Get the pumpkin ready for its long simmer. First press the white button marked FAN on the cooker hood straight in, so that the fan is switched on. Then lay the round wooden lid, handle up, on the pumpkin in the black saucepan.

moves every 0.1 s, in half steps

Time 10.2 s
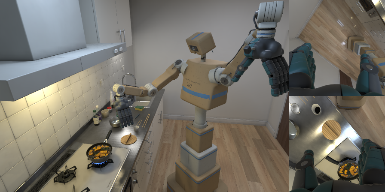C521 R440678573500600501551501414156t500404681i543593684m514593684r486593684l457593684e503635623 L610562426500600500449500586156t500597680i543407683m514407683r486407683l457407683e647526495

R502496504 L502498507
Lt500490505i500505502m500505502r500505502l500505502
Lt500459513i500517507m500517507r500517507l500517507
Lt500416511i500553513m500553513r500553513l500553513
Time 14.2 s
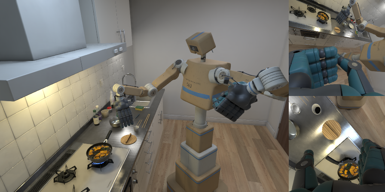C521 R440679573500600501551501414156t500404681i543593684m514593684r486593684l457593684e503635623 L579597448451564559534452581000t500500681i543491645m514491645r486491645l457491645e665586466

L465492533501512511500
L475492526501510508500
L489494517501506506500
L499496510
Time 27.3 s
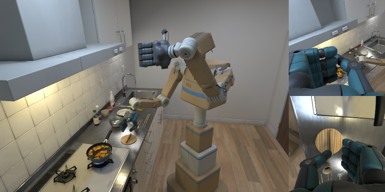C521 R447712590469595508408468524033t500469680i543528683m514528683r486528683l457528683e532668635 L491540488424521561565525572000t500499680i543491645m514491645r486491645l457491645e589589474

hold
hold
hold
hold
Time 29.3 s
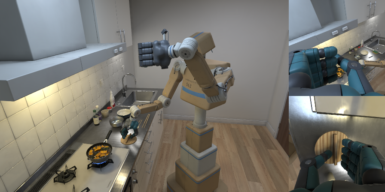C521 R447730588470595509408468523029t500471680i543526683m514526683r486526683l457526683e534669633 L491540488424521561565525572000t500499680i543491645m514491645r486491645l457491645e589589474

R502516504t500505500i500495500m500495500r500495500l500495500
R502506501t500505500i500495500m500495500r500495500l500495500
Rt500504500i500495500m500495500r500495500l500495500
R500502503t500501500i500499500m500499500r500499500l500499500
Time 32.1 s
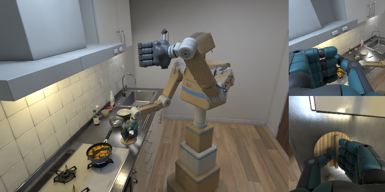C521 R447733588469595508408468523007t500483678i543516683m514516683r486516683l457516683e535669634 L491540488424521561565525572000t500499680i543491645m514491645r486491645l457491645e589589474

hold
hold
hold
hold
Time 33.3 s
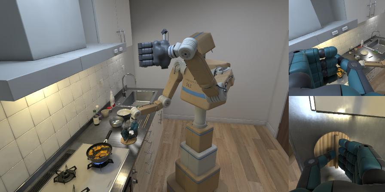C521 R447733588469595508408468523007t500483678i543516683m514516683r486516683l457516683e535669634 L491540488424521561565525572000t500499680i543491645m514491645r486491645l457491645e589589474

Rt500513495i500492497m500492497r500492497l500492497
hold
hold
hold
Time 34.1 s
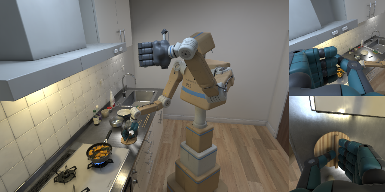C521 R447733588469595508408468523007t500483678i543516682m514516682r486516682l457516682e535669634 L491540488424521561565525572000t500499680i543491645m514491645r486491645l457491645e589589474

R502460504
R502438501
R502422501
R502406501
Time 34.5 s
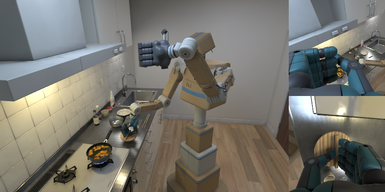C521 R447721588469595508408468524007t500483678i543516682m514516682r486516682l457516682e534669634 L491540488424521561565525572000t500499680i543491645m514491645r486491645l457491645e589589474

R500400503
R500396503
R498394499
R490396487499494502500
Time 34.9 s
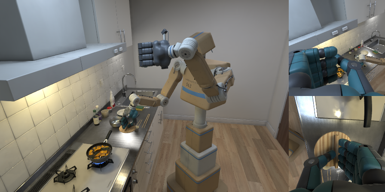C521 R447700588469595508408468524007t500483678i543515682m514515682r486515682l457515682e528666633 L491540488424521561565525572000t500499680i543491645m514491645r486491645l457491645e589589474

R479404472499488504500
R469424453499482507500
R457442439498476512500
R451464428497470516500
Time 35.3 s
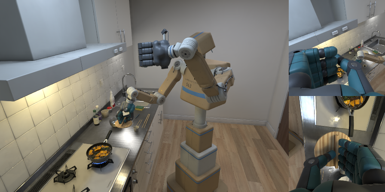C521 R440684578463593502408463512007t500483678i543515682m514515682r486515682l457515682e521658627 L491540488424521561565525572000t500499680i543491645m514491645r486491645l457491645e589589474

R449480424497468516500
R449492424496470517500
R446496424496470517500
R448500425494468516500
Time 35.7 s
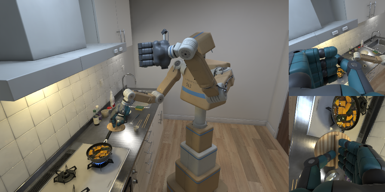C521 R428682561454588491412453491007t500483678i543515682m514515682r486515682l457515682e517651620 L491540488424521561565525572000t500499680i543491645m514491645r486491645l457491645e589589473

R446498427493468518500
R446500427493468518500
R448500428493468518500
R454498436494472516500
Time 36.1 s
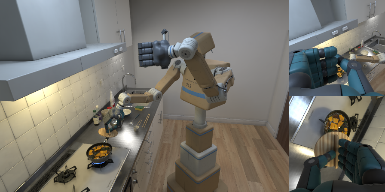C521 R416683543448582477422443473007t500483678i543515682m514515682r486515682l457515682e512642614 L491540488424521561565525572000t500499680i543491645m514491645r486491645l457491645e589589473

R461496447496476515500
R472496461495482512500
R484496479495488509500
R495494493
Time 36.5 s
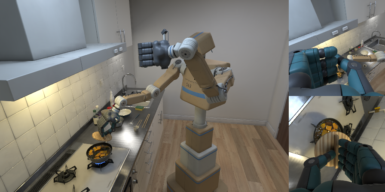C521 R408683533446578468431437464007t500483678i543515682m514515682r486515682l457515682e508633609 L491540488424521561565524572000t500499680i543491645m514491645r486491645l457491645e589589473

hold
hold
hold
hold
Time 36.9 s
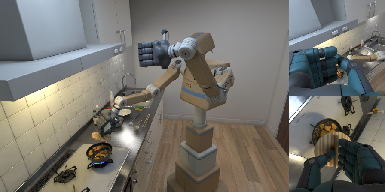C521 R408683532445577467432436464007t500483678i543515682m514515682r486515682l457515682e508633609 L491540488424521561565525572000t500499680i543491645m514491645r486491645l457491645e589589473

hold
hold
hold
L503498505
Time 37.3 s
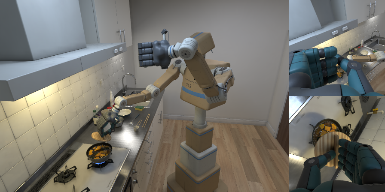C521 R408683532445577467432436464007t500483678i543515682m514515682r486515682l457515682e508633609 L491540488424521561565525572000t500499680i543491645m514491645r486491645l457491645e589589473

R506494505500498500500 L503500505
Re491480490 L502504504e488504508
Re491486490 L502508504e486508507
Re491490490 L502512504e486512507
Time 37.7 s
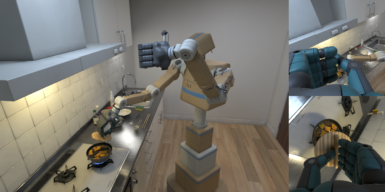C521 R408683532446577467432437463007t500483678i543515682m514515682r486515682l457515682e508634610 L491542488424521561565525572000t500499680i543491645m514491645r486491645l457491645e589591473

R503494505e491492490 L502514507e488514508
Re491494490 L502518507e488518508
Re491498490 L503520505e488520508
Re489500488 L502522504e488522508
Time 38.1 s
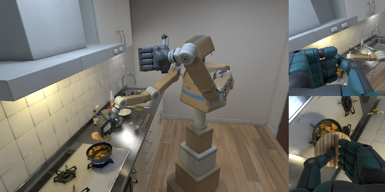C521 R408683532446577467432436463007t500483678i543515682m514515682r486515682l457515682e508638610 L491547488424521561565525572000t500499680i543491645m514491645r486491645l457491645e589595473

Re489502488 L502526504e488526508
Re488502490 L502530504e489530507
Re488504490 L503534505e489534507
Re488506490 L503534505e489534507
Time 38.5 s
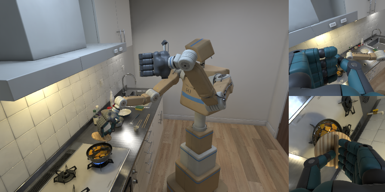C521 R408683532446577467432436463007t500483678i543515682m514515682r486515682l457515682e507644610 L491554488424521561565525572000t500499680i543491645m514491645r486491645l457491645e589603473

R505494504e488506490 L503536505e489536507
Re488506490 L502538504e489538507
Re486506488 L502540504e489540507
Re488506490 L502540504e488540505
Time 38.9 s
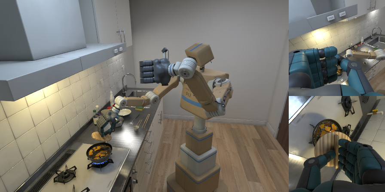C521 R408683532446577467432436463007t500483678i543515682m514515682r486515682l457515682e505650610 L491563488424521561565525572000t500499680i543491645m514491645r486491645l457491645e589612473

Re488506490 L503540505e489540507
Re488506490 L503542505e491542505
Re488506490 L502542504e488542505
Re488506490 L502540504e488540505
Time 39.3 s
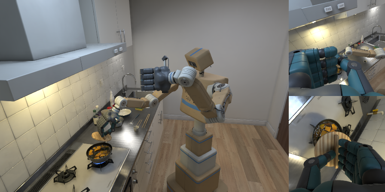C521 R408683532446577467432436463007t500483678i543515682m514515682r486515682l457515682e503656609 L491573488424521561565525572000t500499680i543491645m514491645r486491645l457491645e589622473

Re488504490 L502540504e488540505
Re488504490 L502538504e488538505
Re489504488 L502538504e488540505
Re489504488 L503536505e488538505
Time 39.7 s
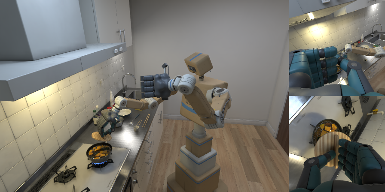C521 R408683532446577467432436463007t500483678i543515682m514515682r486515682l457515682e502661608 L491582488424521561565525572000t500499680i543491645m514491645r486491645l457491645e589631472

Re489504488 L503536505e488538505
Re491504490 L502536504e488538505
Re491504490 L502536504e488538505
Re491504490 L502532504e486536504
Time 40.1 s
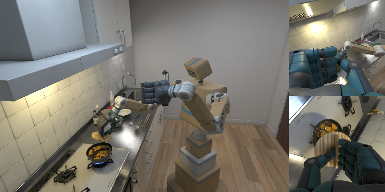C521 R408683532446577467432436463007t500483678i543515682m514515682r486515682l457515682e500665608 L491591488424521561565525572000t500499680i543491645m514491645r486491645l457491645e589640472

Re491504490 L502530504e485534506
Re492502491 L502526504e486530504
Re493498489 L502524504e488528505
Re495496491 L503520505e489524504
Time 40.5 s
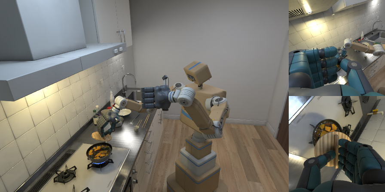C521 R408683532446577467432436463007t500483678i543515682m514515682r486515682l457515682e498669607 L491598488424521561565525572000t500499680i543491645m514491645r486491645l457491645e588647472

R502498504e496494492 L503518505e489522504
Re496494492 L503514505e490516502
R503500505 L502512504
Rt500513496e498492493 L502510504e491510505
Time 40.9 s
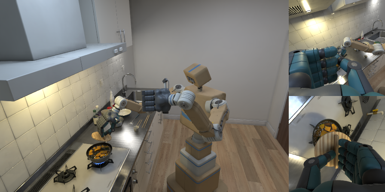C521 R408683532446577467432437463007t500483678i543515682m514515682r486515682l457515682e497670606 L491602488424521561565524572000t500499680i543491645m514491645r486491645l457491645e588651471

hold
L502502504
hold
hold
